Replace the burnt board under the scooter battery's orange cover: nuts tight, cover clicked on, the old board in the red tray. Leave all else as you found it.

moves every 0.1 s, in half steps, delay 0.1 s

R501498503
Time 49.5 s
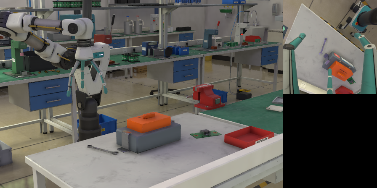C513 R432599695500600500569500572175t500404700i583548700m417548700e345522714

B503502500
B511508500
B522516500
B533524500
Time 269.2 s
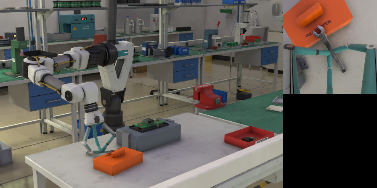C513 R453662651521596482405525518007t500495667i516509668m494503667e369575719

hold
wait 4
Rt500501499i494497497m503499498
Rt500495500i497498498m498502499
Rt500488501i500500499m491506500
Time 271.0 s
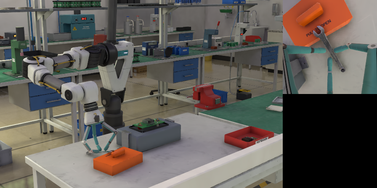C513 R453661652521596482404524517028t500480667i518510667m482510667e368575720

R496494500485436512500
R495496497483420515500
R495496497479412518500
R495498497479408518500
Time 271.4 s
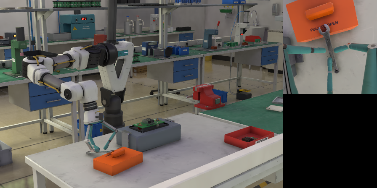C513 R452660651521596482403517481028t500480667i518510667m482510667e368574720

R495498497479408518500
R494498498482418517500
R494496498487432513500
R497496501489452510500
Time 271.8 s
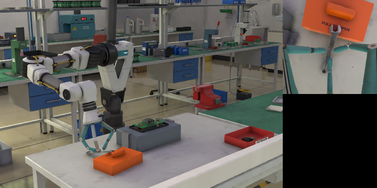C513 R451661650521596481419506441028t500480667i518510667m482510667e368574720

hold
hold
hold
hold
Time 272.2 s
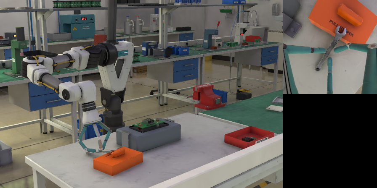C513 R451661650521596481433500426028t500480667i518510667m482510667e368574720

hold
R492502509
R485506516
R484514518500498500500
R489518514
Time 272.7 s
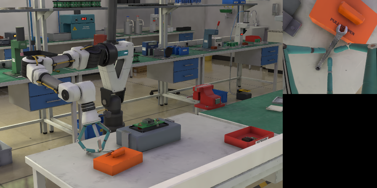C513 R449661651521596481433500425028t500480667i518510667m482510667e367574721

R495518508
R500512504
hold
hold
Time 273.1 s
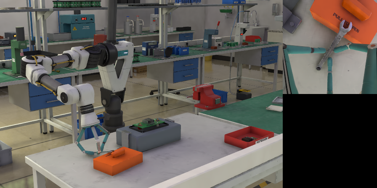C513 R448664652521596481434500425028t500480667i518510667m482510667e366574721

hold
Rt500505500i496498500m504498500
hold
Rt500505500i496498500m504498500
Rt500500499i496498500m504497500
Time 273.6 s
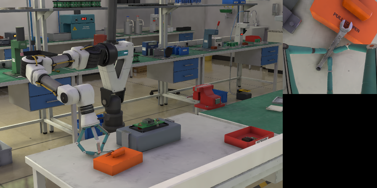C513 R448664652521596482434500425020t500484668i515509667m486509667e366574721

Rt500499500i496497500m504497500
Ri496497500m499500500
Ri496497500
Ri496497500
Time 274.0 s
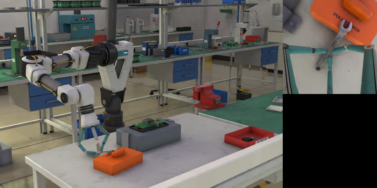C513 R448664652521596482434500425016t500483668i511507668m489507667e366574721

Ri496497499
Ri495496499
R501498503
Ri496496499
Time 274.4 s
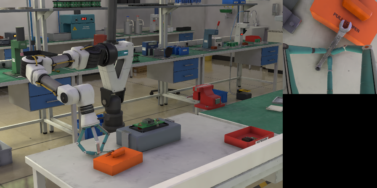C513 R448664652521596482434500425016t500482668i507506668m486508668e366574721

Rt500502499i499498499m501499500
Rt500505497i497496497m504498498
Rt500508496i494495495m507496496
Rt500509495i492494494m508496495
Rm505497497
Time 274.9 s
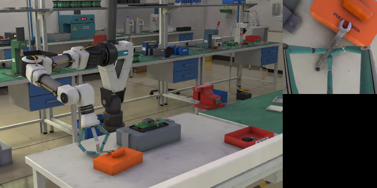C513 R448665652521596482434500425010t500484667i504505667m491506665e366574721

Rt500508496i495493496m503497499
hold
hold
R501478503
R499456502
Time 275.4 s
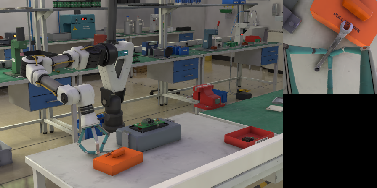C513 R448665652521596482434500425008t500484667i502505666m492505665e366574721

R501422503
R502394504500498500500i496492497
R510374507500486504500
R521372511499470509500
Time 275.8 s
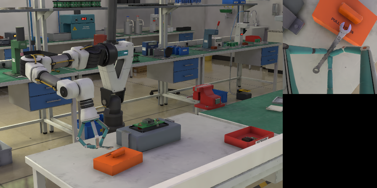C513 R449653652521596481434500425008t500484667i502505666m492505665e365572722

R541400517499444516500
R559436524499420521500
R570468528499404523500i496491496e570514447
R575484532499396523500e576510449
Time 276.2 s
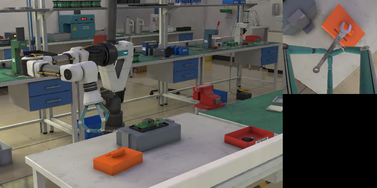C513 R454639654518597487460495408008t500484667i502505666m492505665e372574717

R575490532500394522500e579508451
R575494532501392520500e583510453
R576496530504392517500e586510455
R576498530506392513500e589508458
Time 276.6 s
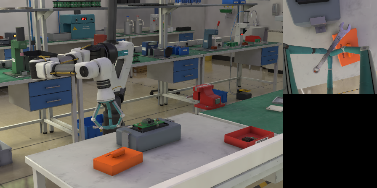C513 R464638659513599495510494401008t500484667i502505666m492505665e381574711

R576496530508392510500
R569496530509402508500i497491496m502497499
R550496525506430506500
hold
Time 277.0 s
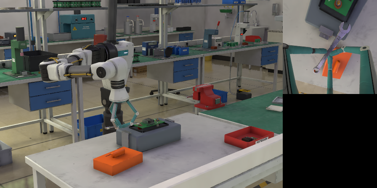C513 R476638664506600504563499422008t500484667i503505666m492505665e394576705

hold
R501496506
hold
hold
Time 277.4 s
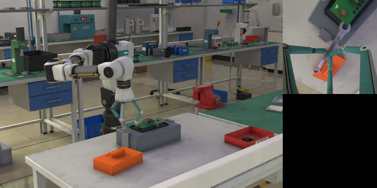C513 R479638666504600506575501434008t500484667i503505666m492505665e398576704

R501496506
B500499500
R505496508 B500497500
R505496510t500509495i497490496m501498499 B500496500
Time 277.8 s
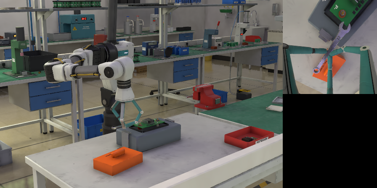C513 R479638666504600506575501434008t500484667i503505666m492505665e398576704

R507498512 B500495500
R509498515 B500493500
R512496518 B501492500
R513496520 B501491500
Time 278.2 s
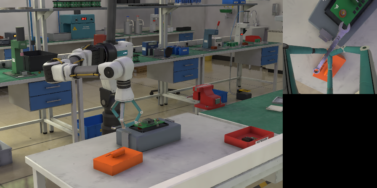C513 R479638666504600506575501434008t500484667i503505666m492505665e397576701

R516496523 B501490500
R519496526 B501488500
R520496527 B501487500
R522498529 B501487500
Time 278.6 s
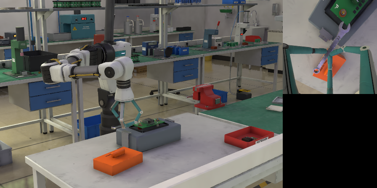C513 R479638665504600506575501434008t500484667i503505666m492505665e395576697

R523496531 B501486500
R525496535 B501485500
R527496536m500497500 B501484500
R527496536 B501484500
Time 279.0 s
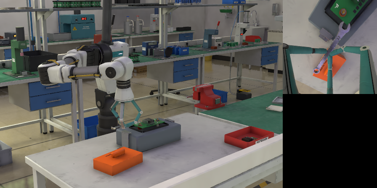C513 R479638665504600506575501434008t500484667i503505666m492505665e393577694

R528496537 B502483500
R528496537 B502482500
R528496537 B502482500
R528498537 B501482500
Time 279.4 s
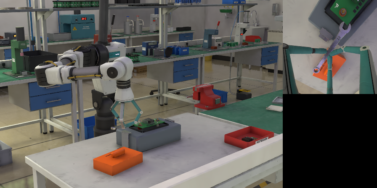C513 R479638665504600506575501434008t500484667i503505666m492505665e391577686

R529496540 B501482500
R531496541 B501482500
R529496540 B501483500
R530496538 B501483500
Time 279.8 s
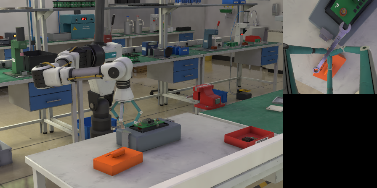C513 R478638665504600506575501434008t500484667i503505666m492505665e390577681

R529496540 B502483500
R528496537 B502483500
R527498536 B501484500
R525498535 B501484500
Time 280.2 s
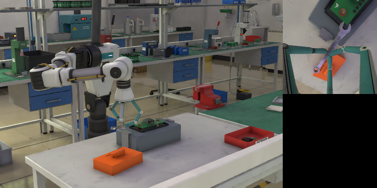C513 R479638665504600506575501434008t500484667i503505666m492505665e389578675

R525496535 B501485500
R524498532 B501486500
R523498531 B501487500
R521496530 B501488500
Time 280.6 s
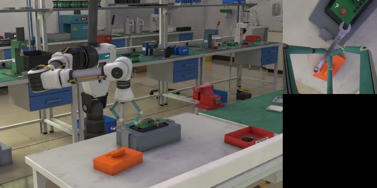C513 R479638665504600506575501434008t500484667i503505666m492505665e388579669

R519496526 B501489500
R516496523 B501490500
R515496521 B501492500
R514498519 B500493500
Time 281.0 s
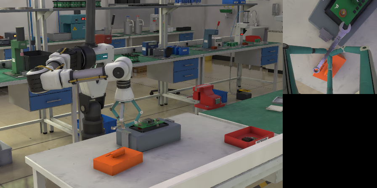C513 R479638665504600506575501434008t500484667i503505666m492505665e388579665

R511496516 B500494500
R507496514 B500495500
R505498510 B501497500
R505498508
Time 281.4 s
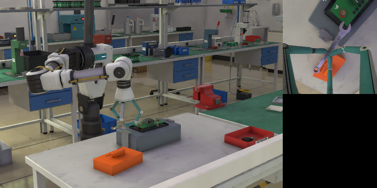C513 R479638666504600506575501434008t500484667i503505666m492505665e388579664

hold
Rt500510494i498491497
hold
hold
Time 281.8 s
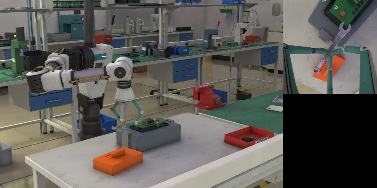C513 R479638666504600506575501434008t500484667i503505667m492505665e389579663

R508498505502486501500
R517498506504470500500
R527506510506456502500
R531516511507452500500
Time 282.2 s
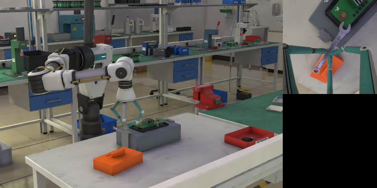C513 R481638666503600508580502441008t500484667i503505667m492505665e390579663

R522528510506462499500
R513534509
R504526505
R502514504
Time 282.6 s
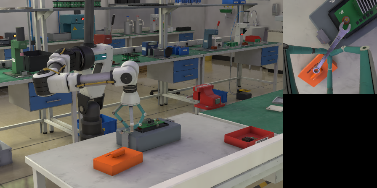C513 R484643668501599511590504457008t500484667i503505667m492505665e395581663

hold
hold
hold
hold
R500500504499500497500
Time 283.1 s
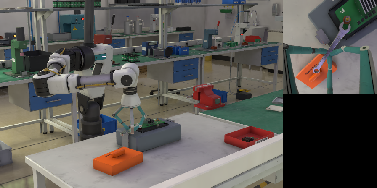C513 R484644668501599511591504458008t500484667i503505667m492505665e395582663

R500504507499500494500
R500508507
R502510508497500493500
R502506508499500494500
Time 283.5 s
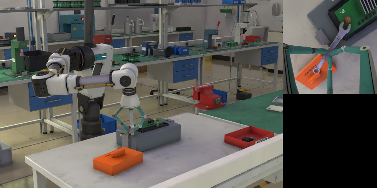C513 R485645668504599511591501458008t500484667i503505667m492505665e394583663

R503502509
R503498509
hold
R497498508500502500500
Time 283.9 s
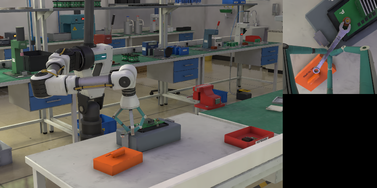C513 R485646669506599511591499458008t500484667i503505667m492505665e393583663

R489498510500508500500
R479496515500522500500
R473496520500536500500
R470496524500544500500
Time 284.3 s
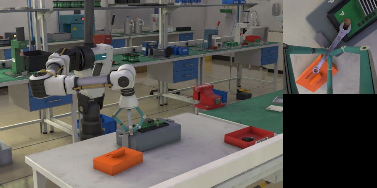C513 R483646671507599510587499450008t500484667i503505667m492505665e390583664

R472498525500544500500
R481498521500534500500t500509495i497490495
R487498516
R495496511502510501500
